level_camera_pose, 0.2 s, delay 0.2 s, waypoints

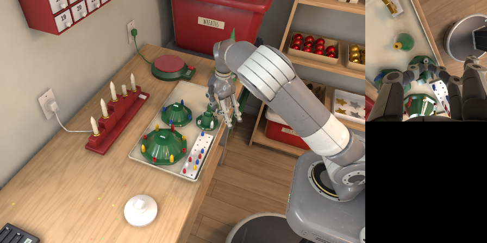R 175 817 876, 0 100 0, 64 0 -77, 7, tips 0 -16 175, 30 103 173, 0 14 178, -30 106 172. Camera 896, 2 72 70, 100 -3 0
R544704469500600500564500423007t500500500i500500500m500500500r500500500

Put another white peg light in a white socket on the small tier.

R544708469500600500564500423000t500507497i500505496m500490496r500503498
